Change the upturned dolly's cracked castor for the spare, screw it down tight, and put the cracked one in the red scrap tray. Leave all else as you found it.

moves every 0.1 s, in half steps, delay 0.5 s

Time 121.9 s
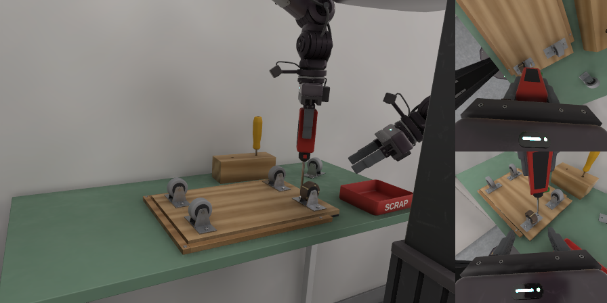C515 R576559459425564517522500598070e681461459 L549544472500600501513499599042e487438455

hold
hold
hold
L500502498500500502500
L502508498
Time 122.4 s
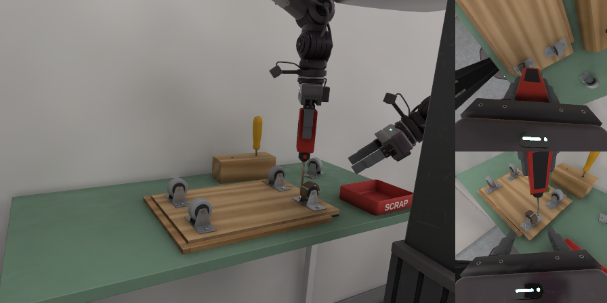C515 R576559459425564517522500598070e681462459 L549544472500600501513499599042e487439455

L502506498
L500502498500502500500
hold
L499496496500500500500
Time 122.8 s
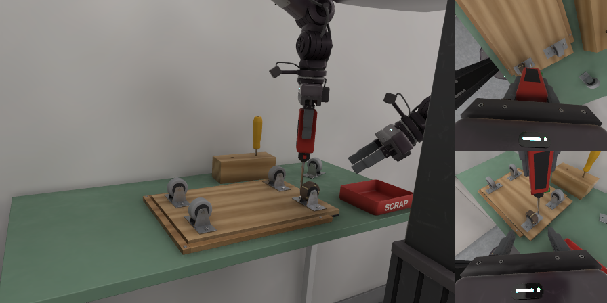C515 R576559459425564517522500598070e681462459 L549545472500600501513499599042e487439455

hold
hold
hold
L498498498
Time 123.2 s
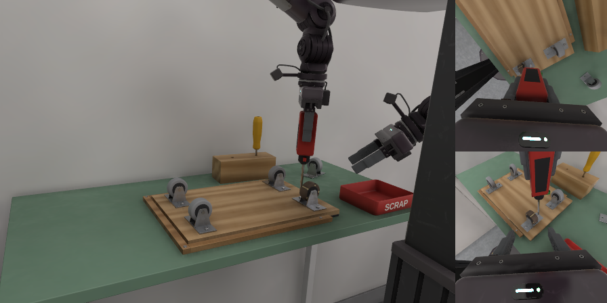C515 R576559459425564517522500598070e681462459 L550546472499600500514500599042e488440456

L498502498
L498508498
L498514498
L497516496
L497518496
hold
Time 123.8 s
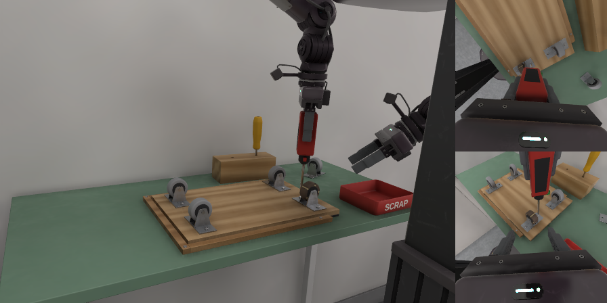C515 R576559459425564517522500598070e681462459 L550546472499600500513500599042e488440456

L496518499
hold
hold
R498498498
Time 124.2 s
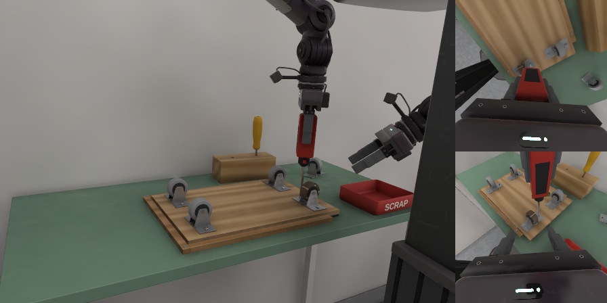C515 R576559459425564517522500598070e681462459 L550548472499600500514500599042e489441456

hold
L497514496
hold
hold
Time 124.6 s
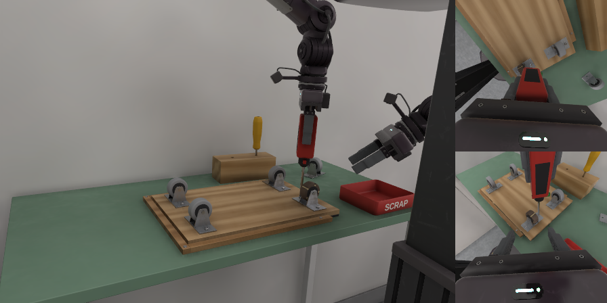C515 R576559459425564517522500598070e681462459 L550548472499600500514500599042e489441456

hold
L495514497
hold
hold
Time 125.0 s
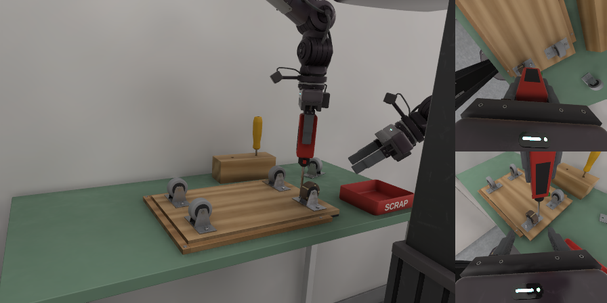C515 R576559459425564517522500598070e681462459 L550548472499600500514500599042e489441456

hold
hold
hold
L495514497
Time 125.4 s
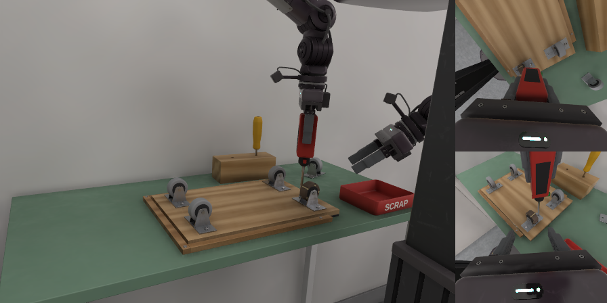C515 R576559459425564517522500598070e681462459 L550548472499600500514500599042e489441456

hold
hold
hold
hold
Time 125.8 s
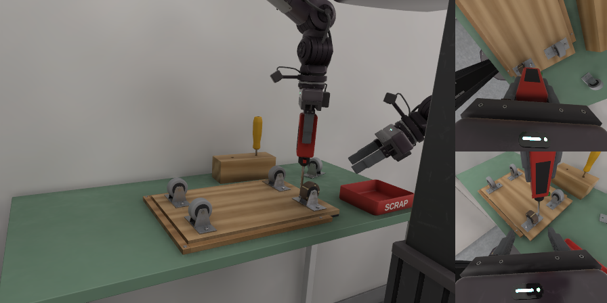C515 R576559459425564517522500598070e681462459 L550547472499600500514500599042e489441456

hold
hold
hold
hold
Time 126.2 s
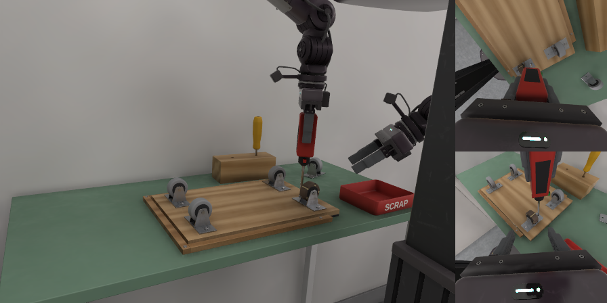C515 R576559459425564517522500598070e681462459 L550547472499600500514500599042e489441456

hold
hold
hold
hold
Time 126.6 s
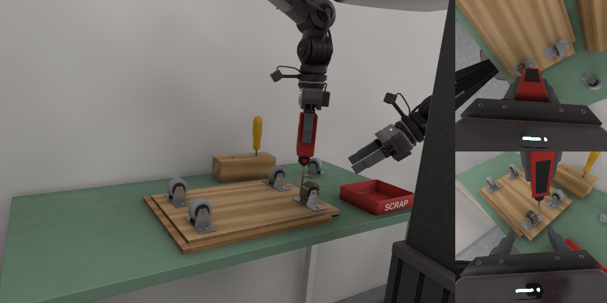C515 R576559459425564517522500598070e681462459 L550547472499600500514500599042e489440456

hold
hold
hold
hold
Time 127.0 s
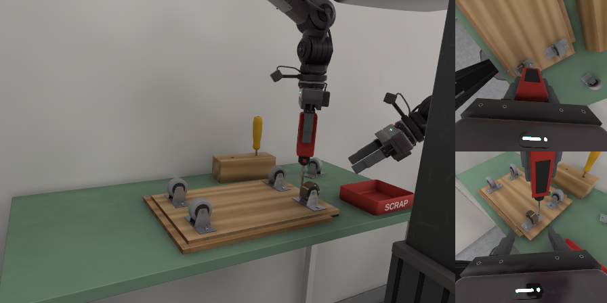C515 R576559459425564517522500598070e681462459 L550547472499600500514500599042e489440456

hold
hold
L497504496
L493490495
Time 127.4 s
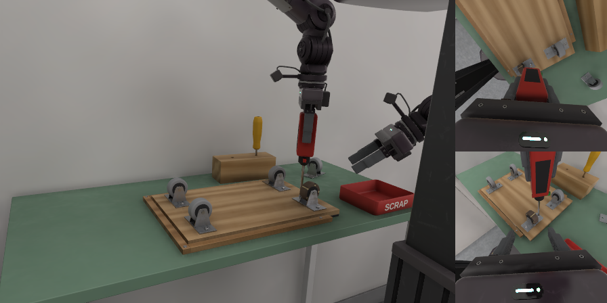C515 R576559459425564517522500598070e681462459 L550547472499600500514500599042e489440456

L478480487
L462472473
L467480452e463482485
L480490436e474492488
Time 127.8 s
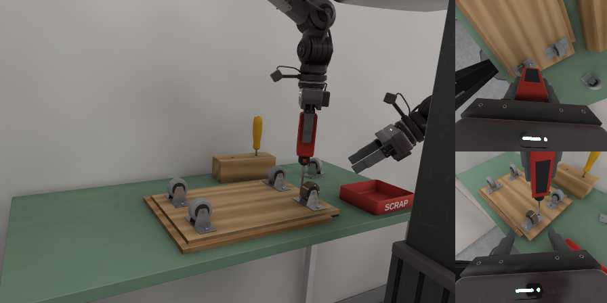C515 R576559459425564517522500598070e681462459 L550547472499600500514500599042e489440456

L506496434e500506498
L534500442e524512511
L553504464
L561504487
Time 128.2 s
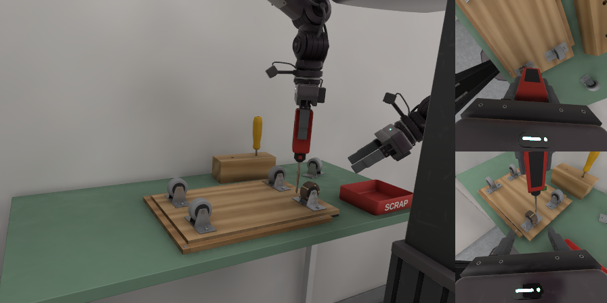C515 R576559459425564517522500598070e681462459 L545544470499600500513500599042e483438454

L549504501
L531502507
L513500504
hold
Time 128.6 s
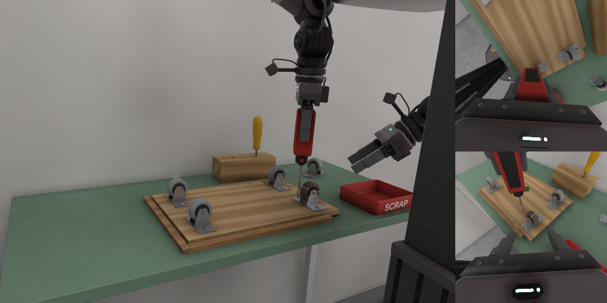C515 R576559459425564517522500598070e681462459 L546543457499600501513499599042e482439453

hold
hold
hold
hold
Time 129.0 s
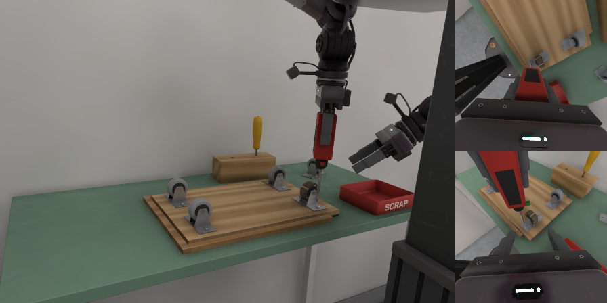C515 R576559459425564517522500598070e681462459 L557544456499600500513500599042e492442457

L500498498
L500498500
hold
hold
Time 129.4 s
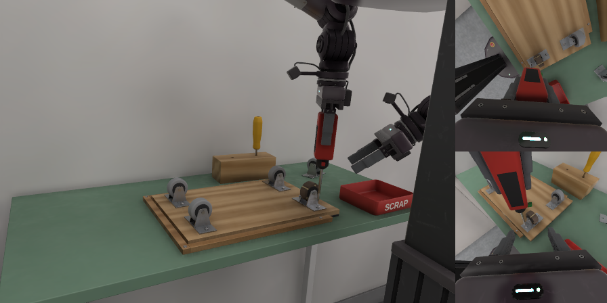C515 R576559459425564517522500598070e681462459 L557544457499600500513500599042e492442457

hold
L499502496
L499506496
L497506496
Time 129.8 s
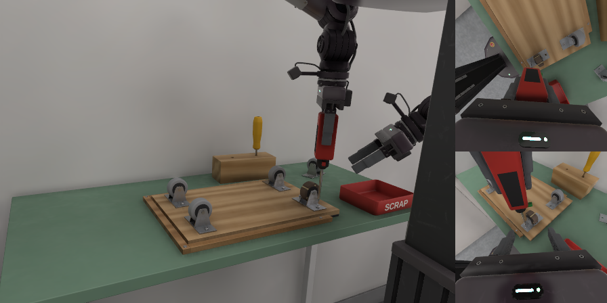C515 R576559459425564517522500598070e681462459 L558545457499600500513500599042e492442457

L497502496
hold
L499498496
hold
hold
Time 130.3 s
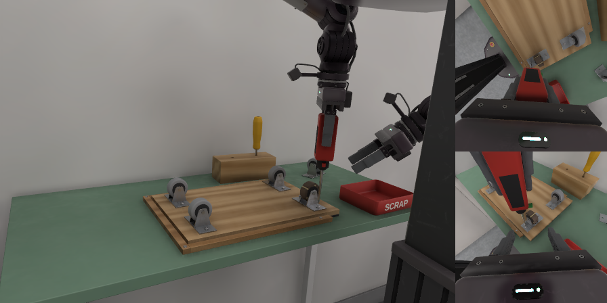C515 R576559459425564517522500598070e681462459 L558545457499600500513500599042e493443457

L499504496
L497512496
L497516496
L497516496
L497518496
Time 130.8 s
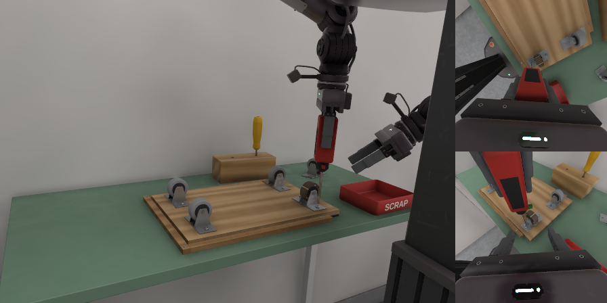C515 R576559459425564517522500598070e681462459 L558546457499600500513500599042e493443457

L498514498
hold
hold
hold
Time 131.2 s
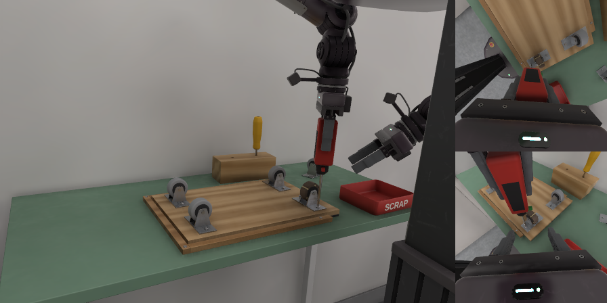C515 R576559459425564517522500598070e681462459 L558548457499600500514500599042e493444456

hold
hold
L495512497
hold
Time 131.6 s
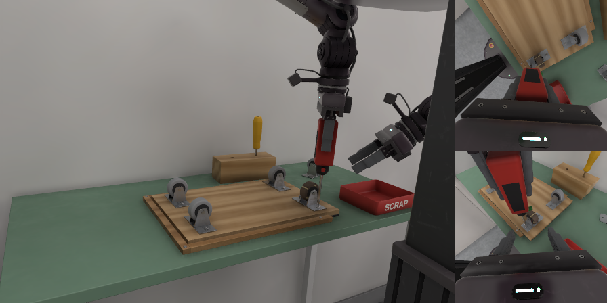C515 R576559459425564517522500598070e681462459 L558548457499600501515500599042e493444457

hold
L497512496
hold
hold
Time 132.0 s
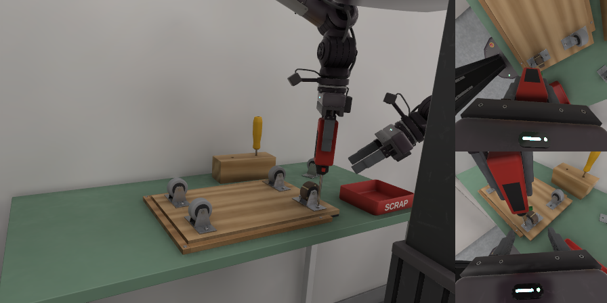C515 R576559459425564517522500598070e681462459 L558548457499600500514500599042e493444457

hold
hold
L497512496
hold
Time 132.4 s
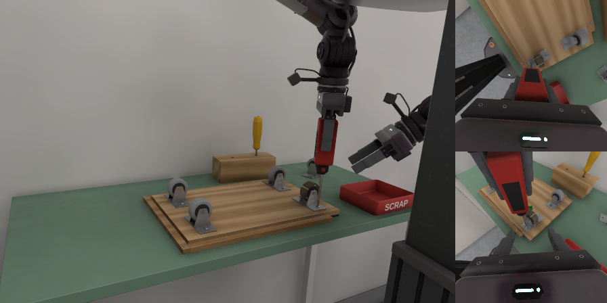C515 R576559459425564517522500598070e681462459 L558548457499600500514500599042e493444457

hold
hold
hold
hold
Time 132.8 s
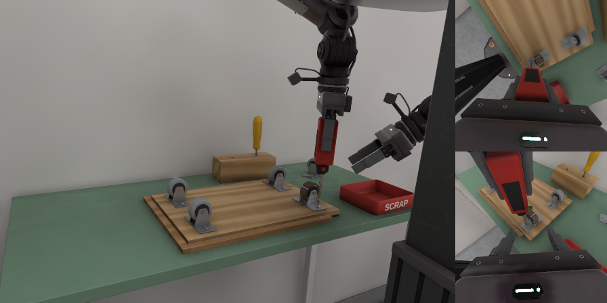C515 R576559459425564517522500598070e681462459 L558548457499600500514500599042e493444457

hold
hold
hold
hold
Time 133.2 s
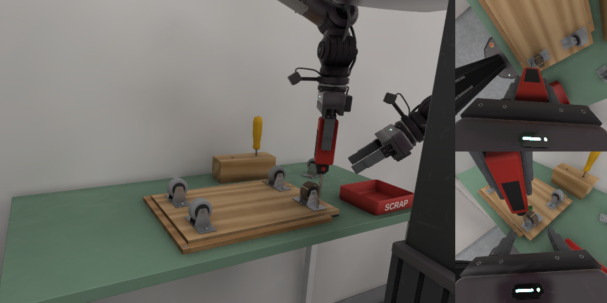C515 R576559459425564517522500598070e681462459 L558547457499600500514500599042e493444457

hold
hold
hold
hold
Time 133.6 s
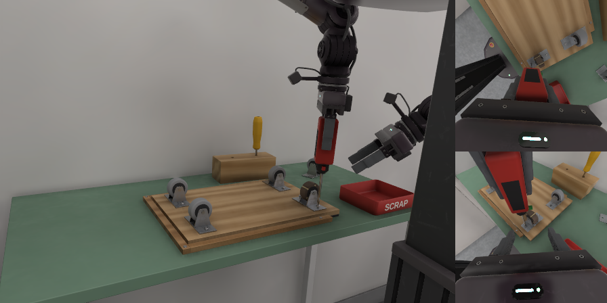C515 R576559459425564517522500598070e681462459 L558547457499600500514500599042e493444457

hold
hold
hold
hold
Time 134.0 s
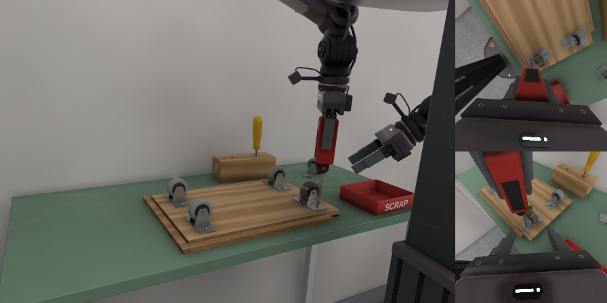C515 R576559459425564517522500598070e681462459 L558547457499600500514500599042e493444457

hold
hold
hold
L495504497
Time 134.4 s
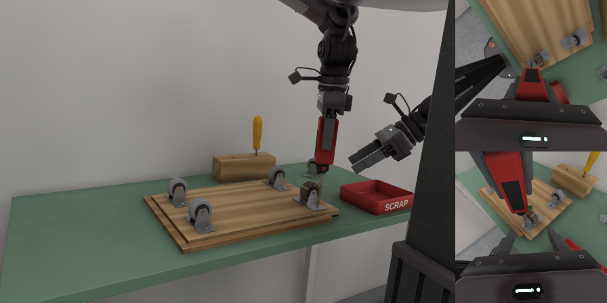C515 R576559459425564517522500598070e681462459 L558547457499600500514500599042e493444457

R498500498 L493490495
R494500499500506500500 L480474487502500498500
R488502498500512500500 L460460474504500499500e456470488
R481506495500518498500 L436462461508500499500e436464477
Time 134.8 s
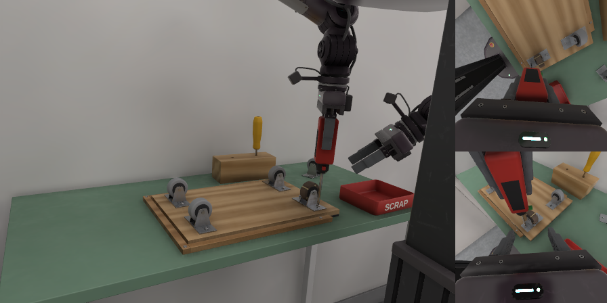C515 R576559459425564517522500598070e681462459 L558547457499600500514500599042e493444457

R478508499500524498500 L417470460512500498500e424466463
R474510500500528498500 L406476478517502504500e423466459
R472510502500530498500 L399482501520504509500e433464455
R476512502500530498500 L400488521522506515500
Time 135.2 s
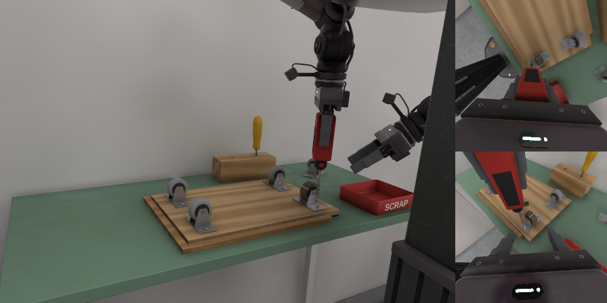C515 R575559459426564519525501597070e681462459 L555544455500600501514499599042e490443456

R478512501500530498500 L402490533525506519500
R476512502497532496500 L402490537527506518500e436500439
R476510500497532496500e458554476 L401490539527506518500e422526412
R475510498500530498500 L400490537527506518500e421532388
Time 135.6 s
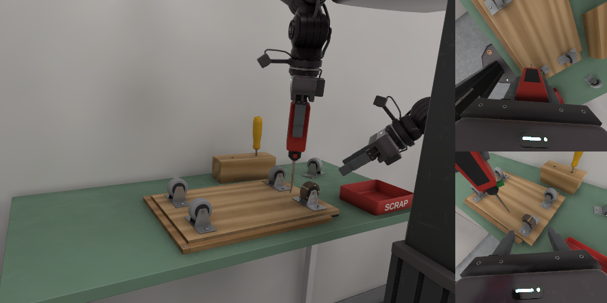C515 R570561459431565532542501591070e677470457 L536538449499599512515488598042e474435449

R473510498500530498500 L400490537527506518500e429522375
R477512497500528498500 L406492532525506519500e443510375
R482508501500526498500 L416490533525506517500e459492387
R484508500500524498500 L424488532524506515500e475486399
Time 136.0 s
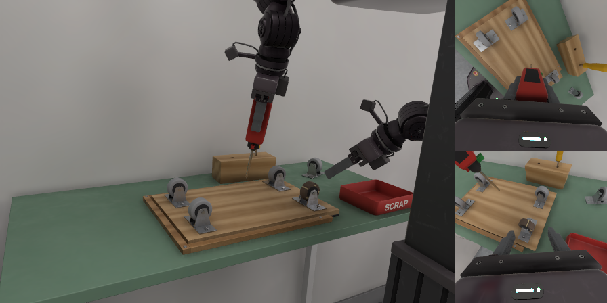C515 R565564461442567546563501578070e670482452 L515536457487594531522472594042e461431438

R484508500498524498500 L424486534524506515500e483490416
R488508500498522498500 L434488530520504513500e491498443
R490506499500516500500 L451490523516502510500e497508466
R494502499500510500500 L472490514511502506500e499506480
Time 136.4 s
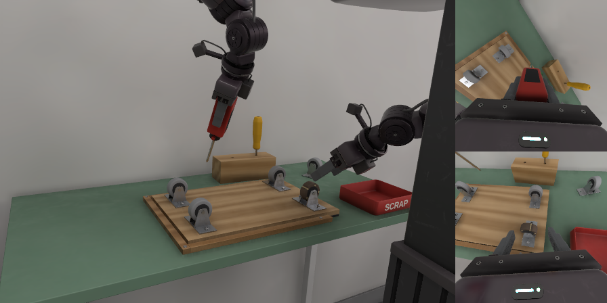C515 R559566460454568557578500563070e659492445 L493534465477584549531459586042e445435412

hold
hold
hold
hold
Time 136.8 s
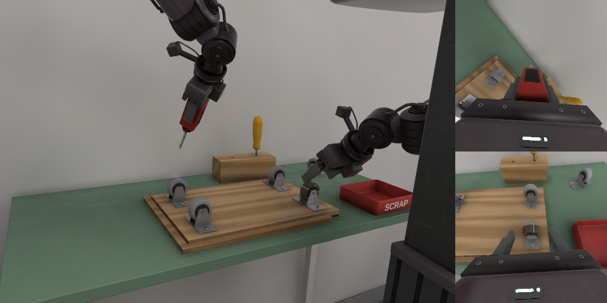C515 R555568460465570563588500548070e650499439 L477532471470573561538450578042e441434394

hold
hold
R504500501 L504496499
hold
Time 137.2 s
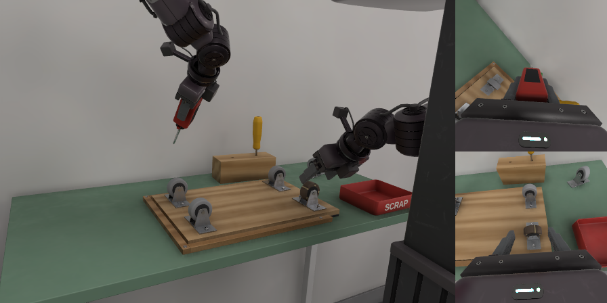C515 R555568461467570564589500546070e647499437 L474532473469570564539448576042e441435391

hold
hold
L504498497
R502500500
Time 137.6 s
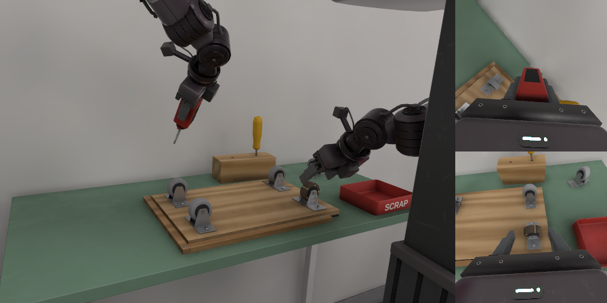C515 R555568460467570564589500546070e647500437 L474532473469571564539448576042e441435391

R501508504
R499518508
R496528513
R492534517
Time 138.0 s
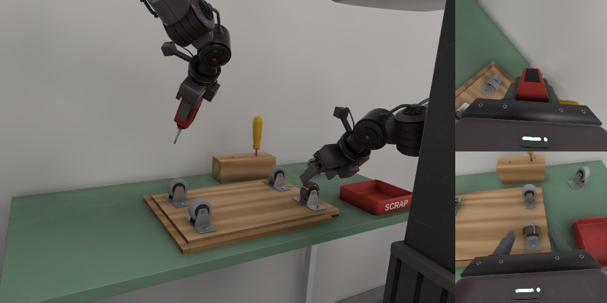C515 R555568461467570564589500546070e647499437 L475532473469571564539448576042e441435391

R490536518
R494534517
R498526512
R497516509
